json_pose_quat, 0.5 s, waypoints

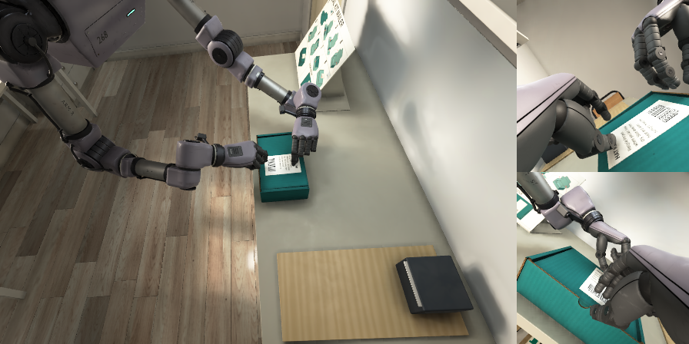R 462 -88 895, 32 26 -91, 79 47 41, 17, tips 15 30 125, 22 63 126, 5 63 125, -11 40 66, -27 38 59. L 582 -52 895, 8 -65 -76, -15 74 -65, 9, tips 15 -29 124, 22 -64 125, 5 -43 75, -11 -39 66, -27 -37 60. Base. Camera 671 -522 1559, -24 50 -83, 94 32 -8
{"right": {"position": [0.462, -0.088, 0.895], "rotation": [0.075, 0.478, 0.853, 0.196], "gripper": 0.017, "thumb": [0.015, 0.030, 0.125], "index": [0.022, 0.063, 0.126], "middle": [0.005, 0.063, 0.125], "ring": [-0.011, 0.040, 0.066], "little": [-0.027, 0.038, 0.059]}, "left": {"position": [0.582, -0.052, 0.895], "rotation": [0.013, -0.087, 0.934, -0.347], "gripper": 0.009, "thumb": [0.015, -0.029, 0.124], "index": [0.022, -0.064, 0.125], "middle": [0.005, -0.043, 0.075], "ring": [-0.011, -0.039, 0.066], "little": [-0.027, -0.037, 0.060]}, "base": [0.000, 0.000, 0.000]}

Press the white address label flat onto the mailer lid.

{"right": {"position": [0.440, -0.098, 0.878], "rotation": [0.161, 0.448, 0.808, 0.347], "thumb": [0.015, 0.031, 0.125], "index": [0.022, 0.062, 0.125], "middle": [0.005, 0.062, 0.125], "ring": [-0.011, 0.040, 0.065], "little": [-0.027, 0.037, 0.059]}, "left": {"position": [0.581, -0.052, 0.891], "rotation": [0.014, -0.087, 0.935, -0.344], "gripper": 0.030, "thumb": [0.008, -0.008, 0.126], "middle": [0.005, -0.044, 0.075], "ring": [-0.011, -0.040, 0.065], "little": [-0.027, -0.037, 0.059]}}
